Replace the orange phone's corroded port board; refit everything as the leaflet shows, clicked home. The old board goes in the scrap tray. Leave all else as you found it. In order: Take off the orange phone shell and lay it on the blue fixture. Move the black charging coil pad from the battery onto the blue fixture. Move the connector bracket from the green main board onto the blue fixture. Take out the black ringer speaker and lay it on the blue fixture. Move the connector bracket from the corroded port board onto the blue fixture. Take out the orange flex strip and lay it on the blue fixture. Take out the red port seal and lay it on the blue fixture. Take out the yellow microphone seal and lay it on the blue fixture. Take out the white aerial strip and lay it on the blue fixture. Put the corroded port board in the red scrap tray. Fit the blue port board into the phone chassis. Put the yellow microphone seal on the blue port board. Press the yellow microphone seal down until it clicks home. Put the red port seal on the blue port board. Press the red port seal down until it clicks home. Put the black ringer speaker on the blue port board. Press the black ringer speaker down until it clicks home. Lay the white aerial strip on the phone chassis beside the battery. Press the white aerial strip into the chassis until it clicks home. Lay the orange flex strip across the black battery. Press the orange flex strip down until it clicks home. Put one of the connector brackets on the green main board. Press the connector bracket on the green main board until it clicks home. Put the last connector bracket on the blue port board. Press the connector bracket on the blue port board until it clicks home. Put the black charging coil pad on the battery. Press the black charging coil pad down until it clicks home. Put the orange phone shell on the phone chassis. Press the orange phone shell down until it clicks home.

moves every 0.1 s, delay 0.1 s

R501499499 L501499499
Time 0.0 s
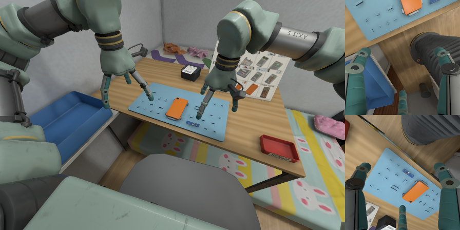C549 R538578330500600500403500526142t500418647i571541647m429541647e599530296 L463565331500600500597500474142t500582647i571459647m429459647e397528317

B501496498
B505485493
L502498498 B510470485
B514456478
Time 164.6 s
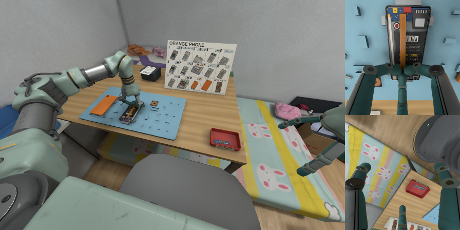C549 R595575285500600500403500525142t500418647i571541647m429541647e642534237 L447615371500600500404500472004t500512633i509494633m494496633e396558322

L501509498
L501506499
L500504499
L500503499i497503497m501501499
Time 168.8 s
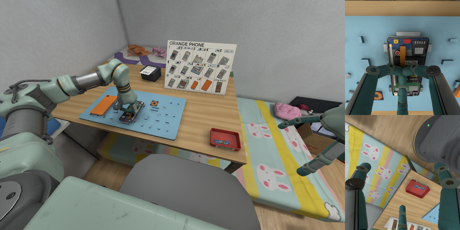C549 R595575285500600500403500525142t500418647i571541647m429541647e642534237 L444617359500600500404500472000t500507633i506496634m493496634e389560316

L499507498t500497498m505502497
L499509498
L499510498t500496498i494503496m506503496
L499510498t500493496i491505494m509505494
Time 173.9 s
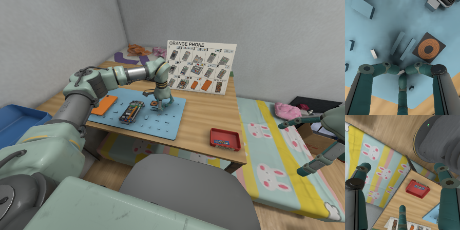C549 R594575285500600500403500525142t500418647i571541647m429541647e642534237 L486621373500600500428500569015t500515632i514492632m486492633e426558335

hold
hold
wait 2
Lt500495500i496502500m505502500
hold
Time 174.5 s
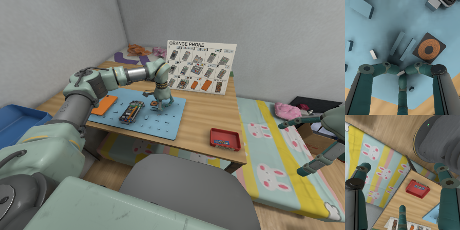C549 R594575285500600500403500525142t500418647i571541647m429541647e642534237 L486621373500600500428500569014t500515632i513493632m487493633e426559335

Li496502500m505502500
Lt500496500i496502500m505503500
Lt500496500i496502500m505503500
Lt500501500i499500500m501501499
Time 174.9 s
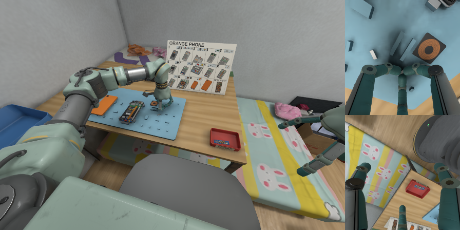C549 R594575285500600500403500525142t500418647i571541647m429541647e642534237 L486621373500600500428500569004t500510633i510495633m491495634e426558335

Lt500499498i497501497m503501496
Lm503501497
Lt500499499
Li498501499m502501499
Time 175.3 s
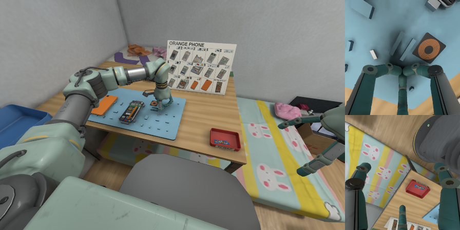C549 R594575285500600500403500525142t500418647i571541647m429541647e642534237 L486621373500600500428500569003t500510632i509495631m492496632e426558336

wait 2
L499497499i499500500
L499495499
L498492499500499500500
L495489499500498500500i498501499
L486487499500495500500
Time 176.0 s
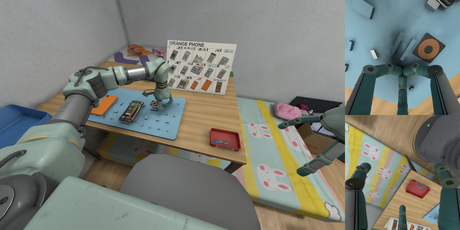C549 R594575285500600500403500525142t500418647i571541647m429541647e642534237 L486620373500600500427500568003t500510632i509495632m492496632e426558335

L474486499500491500500
L456486498500485500500
L439488497500479500500
L425490496500474500500
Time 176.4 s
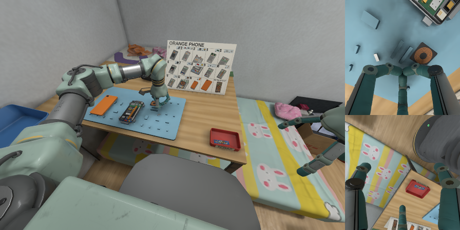C549 R594575285500600500403500525142t500418647i571541647m429541647e642534237 L476616372500600500419500559003t500510632i509495632m492496632e417556333

L420493496500472500500
L426495496500473500500
L437497497500477500500
L453499497500483500500
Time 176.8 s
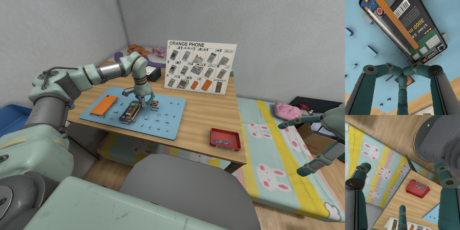C549 R594575285500600500403500525142t500418647i571541647m429541647e642534237 L454614372500600500406500535003t500510632i509495632m492496632e401555325

L467500498500488500500
L481500498
L490500499
hold
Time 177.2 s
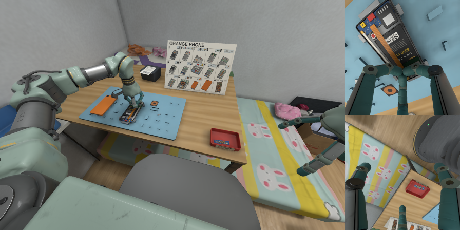C549 R595575285500600500403500525142t500418647i571541647m429541647e642534237 L446615371500600500403500525003t500510632i509495632m492496632e396556321

hold
hold
hold
L501502499
L502505499
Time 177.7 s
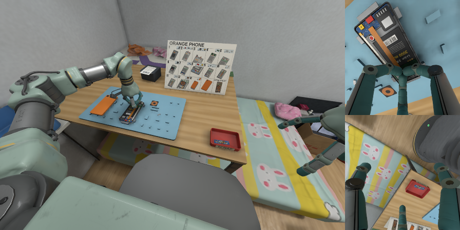C549 R594575285500600500403500525142t500418647i571541647m429541647e642534237 L445615371500600500403500525003t500510632i509495632m492496632e395556321

L502506499
L502506499
L501504500
L500503500
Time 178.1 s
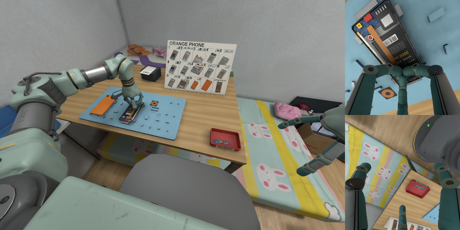C549 R595575285500600500403500525142t500418647i571541647m429541647e642534237 L446617371500600500403500525003t500510632i509495632m492496632e396557321

L500501499
L500500499
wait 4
Li499500500m501500500
Lt500501500i501500500m499500500
L500500499t500502500i502499500m498499500
Lt500504500i504498500m496498500
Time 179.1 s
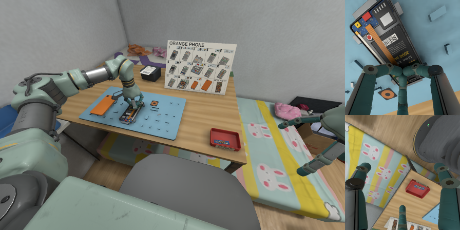C549 R595575285500600500403500525142t500418647i571541647m429541647e642534237 L446618371500600500403500525004t500511632i509496631m492496631e396557321

Lt500504500i504497500m496497500
Lt500503500i504497501
hold
Li503498501
hold
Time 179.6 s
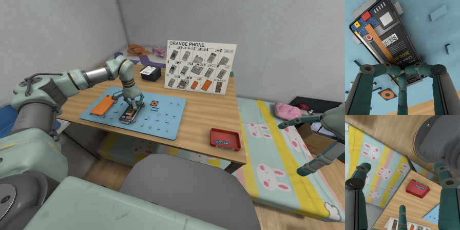C549 R595575285500600500403500525142t500418647i571541647m429541647e642534237 L446618371500600500403500525013t500515632i513493631m488494631e396557321

hold
L499497499i502499501
L499496499
L499493499i501500502
L500491499i499500501m499499501
L500492499t500501501
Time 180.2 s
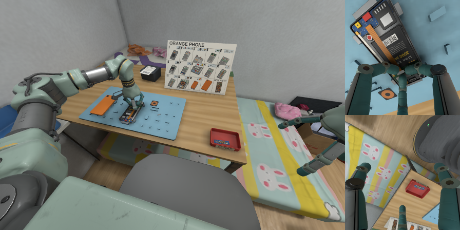C549 R594575285500600500403500525142t500418647i571541647m429541647e642534237 L446617371500600500403500525014t500515632i515492633m488493631e396557321

L500494499
Lm499499501
hold
hold
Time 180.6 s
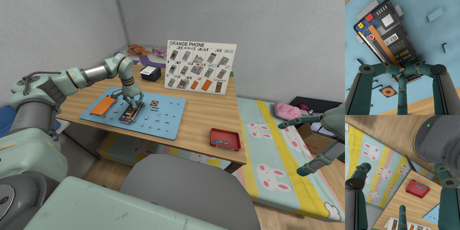C549 R594575285500600500403500525142t500418647i571541647m429541647e642534237 L446616371500600500403500525015t500515633i513492633m487492633e396556321

L501499499t500496500i497502500m504502500
Lt500495500i496503500
L503500498t500495500i496503500m505503500
L503501498t500495500i496503500m505503500
Lt500495500i496502500m504503500
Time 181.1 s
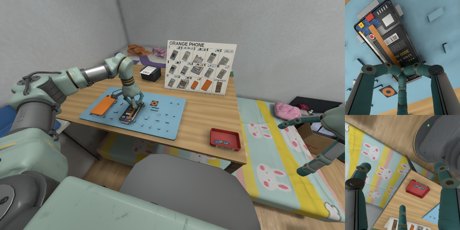C549 R595575285500600500403500525142t500418647i571541647m429541647e642534237 L446616371500600500403500525006t500510633i510495633m491495633e396556322

L501502498t500495500i495502500m505503500
L501503499t500496500i495502500
L500504499t500497498i497502497m504502497
L500505499t500496497i496503496m505503496
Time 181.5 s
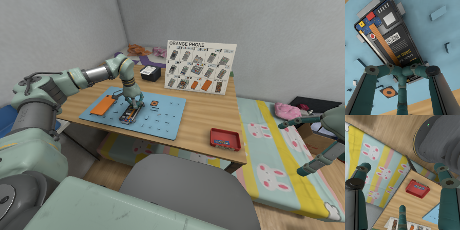C549 R595575285500600500403500525142t500418647i571541647m429541647e642534237 L447617371500600500403500525000t500507634i507496634m494496634e396557322

L500508499
L500509499t500495497i494504496m506504496
L499510499t500493496i491505494m509506494
L499510499t500492495i489506492m511507492
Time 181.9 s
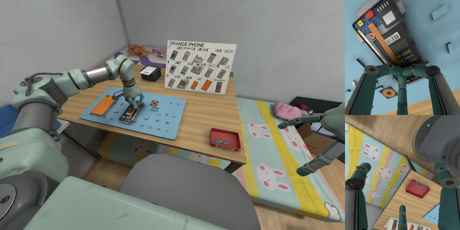C549 R595575285500600500403500525142t500418647i571541647m429541647e642534237 L447617371500600501403500525000t500506632i507496633m494496633e396557322

hold
L499505499i489506493
L499501498
L499496498
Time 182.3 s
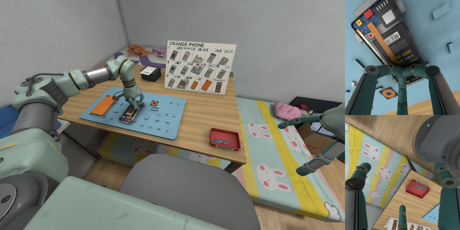C549 R595575285500600500403500525142t500418647i571541647m429541647e642534238 L447618372500600501403500525000t500506632i507496632m494497632e396558322

L499492498
L499492498
hold
hold
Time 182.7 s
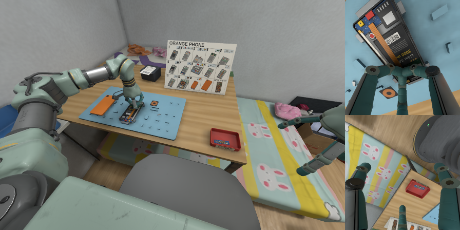C549 R594575285500600500403500525142t500418647i571541647m429541647e642534237 L447616371500600500403500525000t500506632i506497633m494497633e396556322

L500497499
hold
hold
hold
Lt500496498i495503496m506504496
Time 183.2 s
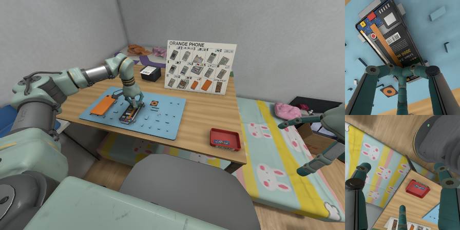C549 R595575285500600500403500525142t500418647i571541647m429541647e642534237 L447616371500600500403500525000t500507633i507496633m494496634e396556322

Lt500498499i497501498m504502498
hold
Lm504502497
Lt500498498
hold
Lm504502497
hold
L501498499m503501497
L505496497500501500500t500501499i499500498m501500498
L511493495500502500500t500507500i504497499m495497499
L521491491500505500500t500510500i507496499m492495499
L531490487500507500500i507496500
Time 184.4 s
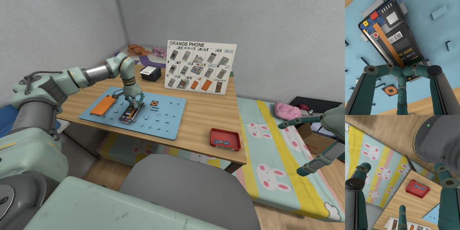C549 R595575285500600500403500525142t500418647i571541647m429541647e642534237 L451614370500600500404500527011t500514632i511493632m489493632e397556322

L544491482500510500500e522494514
L555491478500513500500i502499501
L561492475500514500500
L562494475500514500500m500501500
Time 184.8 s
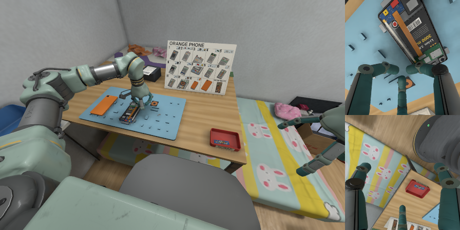C549 R595575285500600500403500525142t500418647i571541647m429541647e642534237 L464612365500600500407500537018t500517632i514491633m486491632e404554327

L554497477500513500500t500499500
L543499482500510500500
L531501487500508500500
L521502491
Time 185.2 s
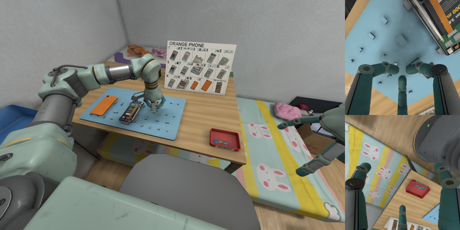C549 R594575285500600500403500525142t500418647i571541647m429541647e642535237 L478612359500600500412500548017t500516632i514491633m486492632e414555332

L512502494
hold
hold
hold
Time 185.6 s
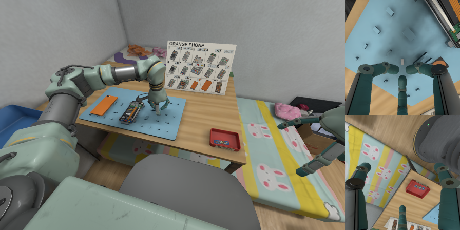C549 R594575285500600500403500525142t500418647i571541647m429541647e642535237 L482613358500600500413500550017t500516632i514491633m486492632e416555332

hold
L499506499
L499512499
L499518498
L499519498
L499517498
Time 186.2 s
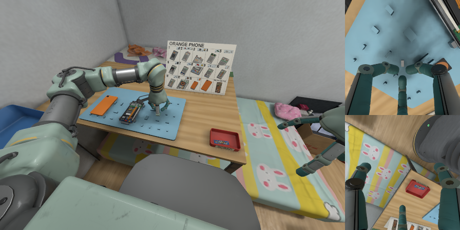C549 R594575285500600500403500525142t500418647i571541647m429541647e642535237 L482617358500600500413500550017t500516632i514491633m486492632e416558332

L499513499
L499508499
L499505500
hold
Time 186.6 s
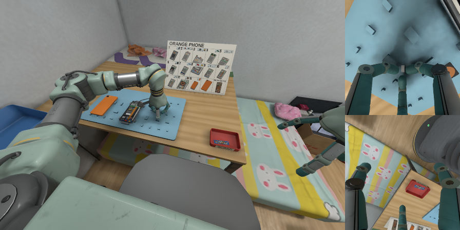C549 R594575285500600500403500525142t500418647i571541647m429541647e642535237 L482621358500600500413500550017t500516632i514491633m486492632e416560332

hold
hold
hold
Lt500496500i496503500m503502500
Lm504502500
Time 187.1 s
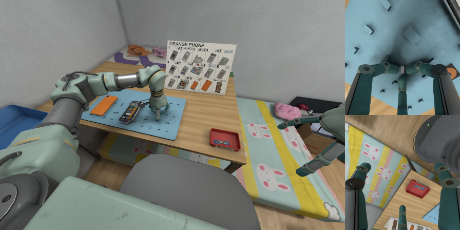C549 R594575285500600500403500525142t500418647i571541647m429541647e642535237 L482622358500600500413500550017t500516632i514492633m486492632e416560332

Lt500496500i495503499m504502500
Lt500496500i495503499m504502500
Lt500496500i495503500m504502500
Lt500496500m504502500
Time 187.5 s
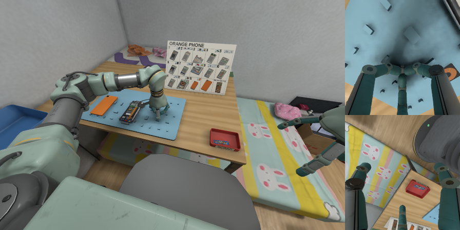C549 R594575285500600500403500525142t500418647i571541647m429541647e642535237 L482622358500600500413500550005t500510633i508495633m491494632e416560332

Lt500501500i501500500m504503500
Lt500499499i498501498m502501498
Lt500498498i497502497m502502497
L499500499i496502498m502501498
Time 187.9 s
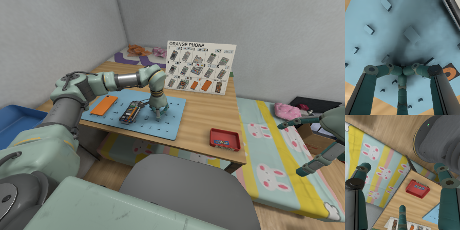C549 R595575285500600500403500525142t500418647i571541647m429541647e642535237 L482621358500600500413500550002t500510632i508496632m493496633e416560332

hold
hold
L499498499
L499496499
